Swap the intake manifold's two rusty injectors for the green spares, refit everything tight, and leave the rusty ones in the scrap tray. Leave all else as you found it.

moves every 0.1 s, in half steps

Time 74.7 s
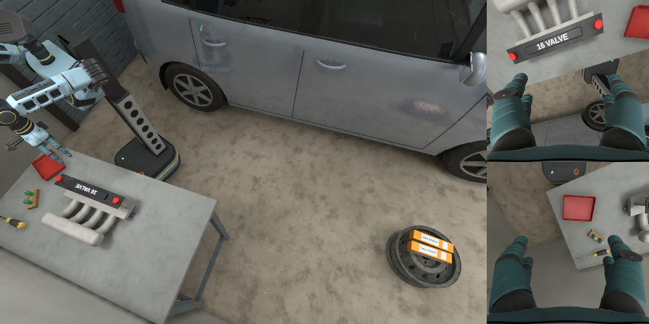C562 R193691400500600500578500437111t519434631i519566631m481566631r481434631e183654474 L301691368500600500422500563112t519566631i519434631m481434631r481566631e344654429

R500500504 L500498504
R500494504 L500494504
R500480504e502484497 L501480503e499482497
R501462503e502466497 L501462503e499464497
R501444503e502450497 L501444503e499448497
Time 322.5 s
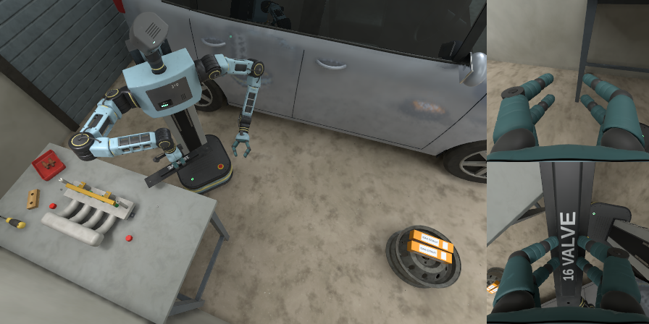C562 R400763389499600499442500581023t518481630i519520630m481520630r481480630e326697374 L474816428485533407401501516041t518529631i519472631m481471631r481529631e497737523

hold
R499498502501500498500
hold
hold
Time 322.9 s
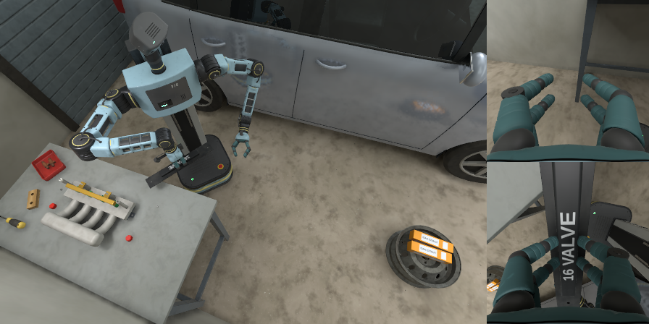C562 R401763389500600500441500581023t518481630i519520630m481520630r481480630e327697374 L474816428485533407401501516041t518529631i519472631m481471631r481529631e497737523

hold
hold
hold
R497500501
R496500500
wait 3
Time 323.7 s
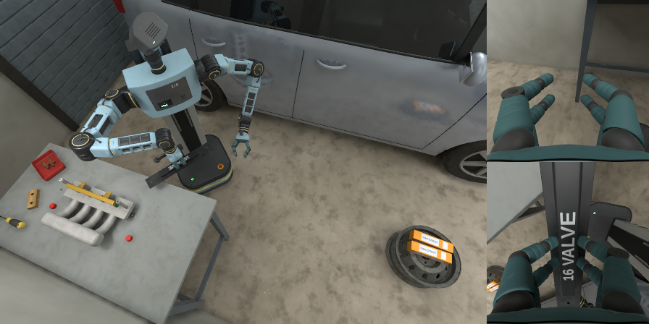C562 R400764388500600500441500581023t518481630i519520630m481520630r481480630e326697374 L474816428485533407401501516041t518529631i519472631m481471631r481529631e497737523

hold
B501500503
B503500508
R499498502 B506500513
B508500519
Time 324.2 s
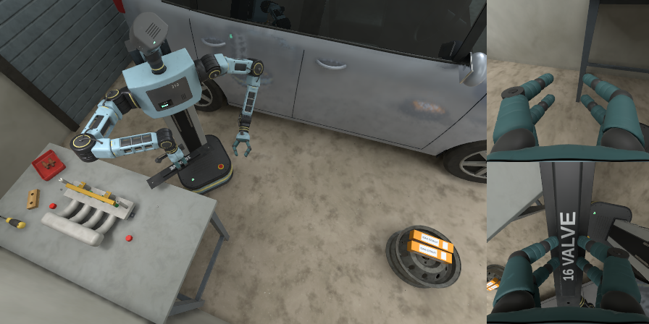C562 R403764388500600500440500580023t518481630i519520630m481520630r481480630e329697372 L475816429487533406401501514041t518529631i519472631m481471631r481529631e496737524

B510500525
B512499530
B514499535
B516500540
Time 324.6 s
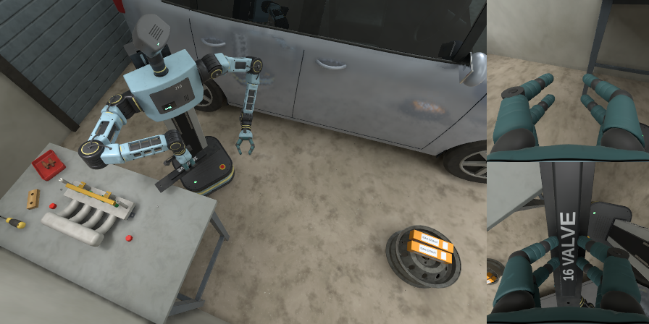C562 R413764385500600500433500574023t518481630i519520630m481520630r481480630e341697363 L482816433496533406400501505041t518529631i519472631m481471631r481529631e494737530

B518500545
B519500549
B521500554
B523500558
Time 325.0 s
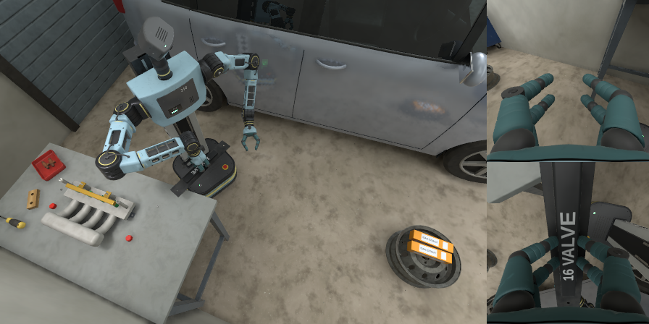C562 R431764384500600500423500563023t518481630i519520630m481520630r481480630e363697351 L492816441510533406401501490041t518529631i519472631m481471631r481529631e490737538

B525500562
B526500566
B528501570
B529501573
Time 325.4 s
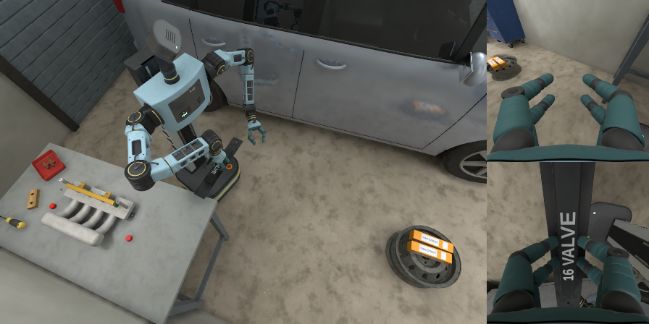C562 R455764385500600500412500547023t518481630i519520630m481520630r481480630e395697339 L503816453528533410404501470041t518529631i519472631m481471631r481529631e482737549

B530500576
B531500578
B532501580
B533501582
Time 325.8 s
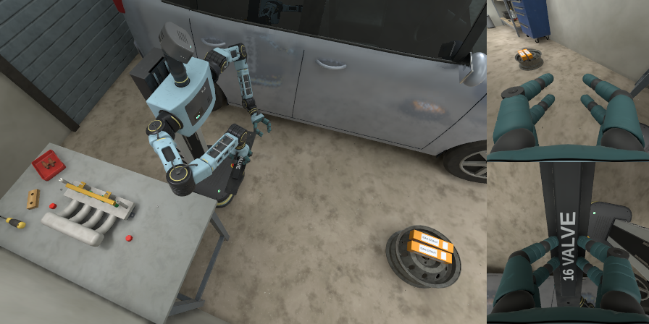C562 R483764393500600500403500525023t518481630i519520630m481520630r481480630e435697335 L513816471548533419414501449041t518529631i519472631m481471631r481529631e471737558

B533501584
B533501585
B534501585
B534501586
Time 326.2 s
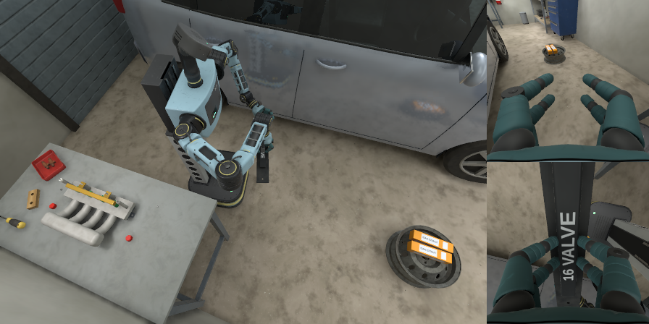C562 R510764409500600500400500499023t518481630i519520630m481520630r481480630e479697340 L520816492568533434430501429041t518529631i519472631m481471631r481529631e456737566

B534501586
Rt500522491m500466481 B534501585
B534501585
B533501584
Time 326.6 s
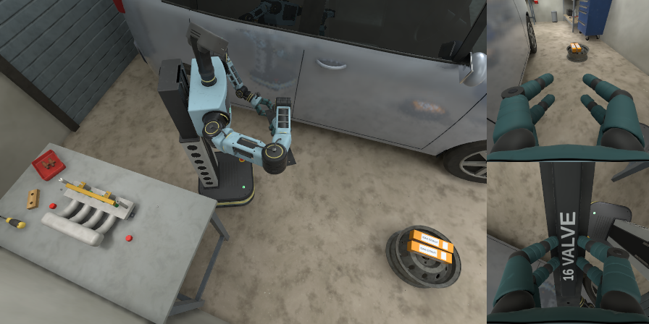C562 R532764432500600500404500474023t518481630i519520630m481520630r481480630e520697357 L520816514582533454451501413041t518529631i519472631m481471631r481529631e440737569

B532501582
B532500580
B531500579
B530501577
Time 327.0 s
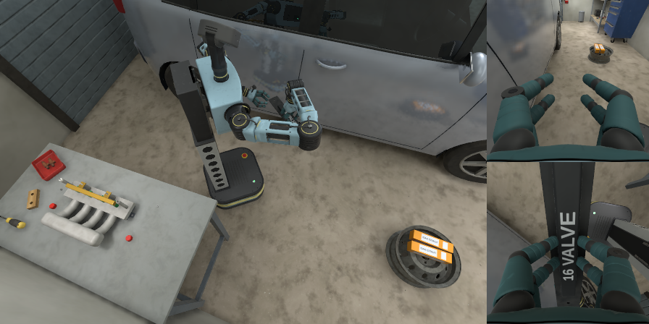C562 R547764457500600500413500451023t518481630i519520630m481520630r481480630e553697382 L515816535591533475473501404041t518529631i519472631m481471631r481529631e424737568

B529501573
B528500570
B527500567
B525500563
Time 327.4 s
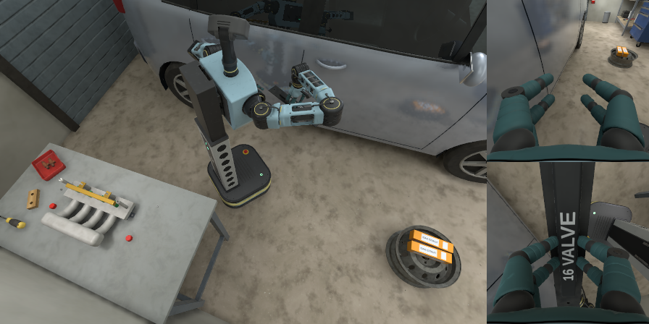C562 R554764483500600500426500433023t518481630i519520630m481520630r481480630e577697411 L507816551594533495495501400041t518529631i519472631m481471631r481529631e410737565

B523500559
B522500555
B520500551
B518500546
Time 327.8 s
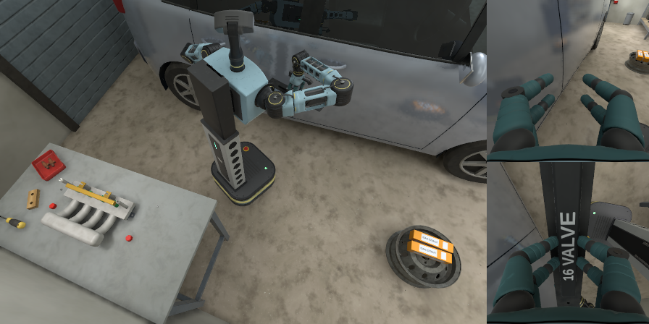C562 R556764503500600500438500422023t518481630i519520630m481520630r481480630e590697436 L498816563594533511512501401041t518529631i519472631m481471631r481529631e401737560

B516500541
B515500536
B513499531
B510499525
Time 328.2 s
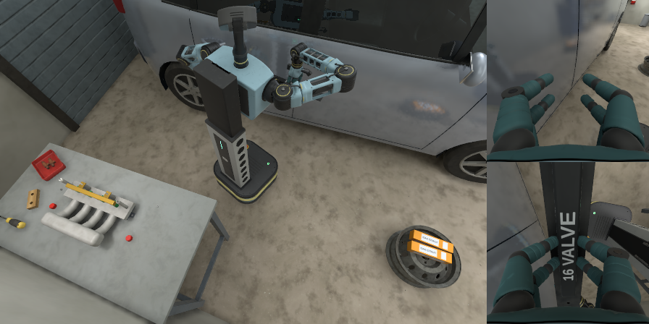C562 R556764517500600500447500415023t518481630i519520630m481520630r481480630e597697454 L491816570592533522523501403041t518529631i519472631m481471631r481529631e395737555

B508500520
B506500514
B503500509
hold
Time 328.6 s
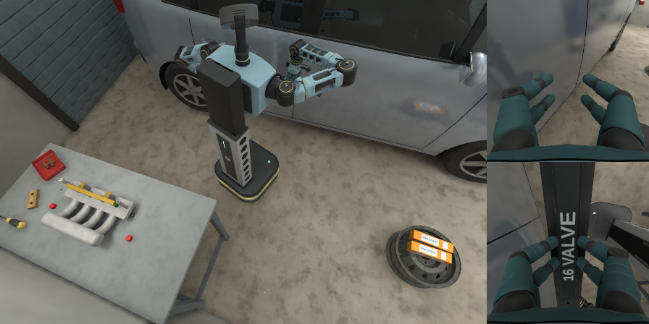C562 R555764523500600500451500413023t518481630i519520630m481520630r481480630e599697461 L488816572591533526527501404041t518529631i519472631m481471631r481529631e392737553

hold
hold
hold
hold
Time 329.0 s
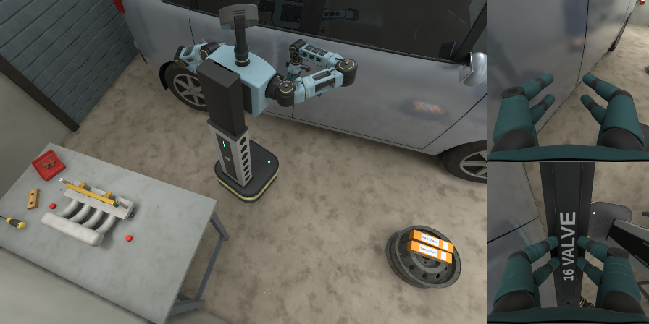C562 R555764522500600500451500413023t518481630i519520630m481520630r481480630e599697461 L488816572591533526527501404041t518529631i519472631m481471631r481529631e392737553

R499500497
R499504497 L499504497
R499510497e500514500 L499512497e500514500
R499520497e500522500 L499520497e500524500
